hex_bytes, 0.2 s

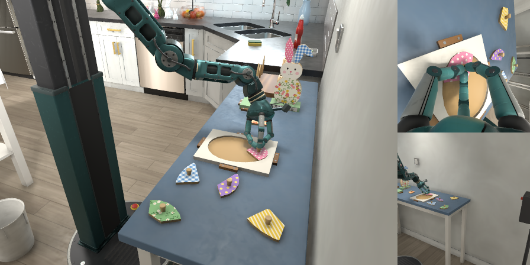R 204 500 773, -8 71 -70, -90 -35 -25, 2, tips 0 -7 148, 10 6 152, -8 5 150. Base. Camera 536, 0 51 86, 100 -1 0

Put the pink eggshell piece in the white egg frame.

7F37EE803800800800CED800800800800800800800800800800800800
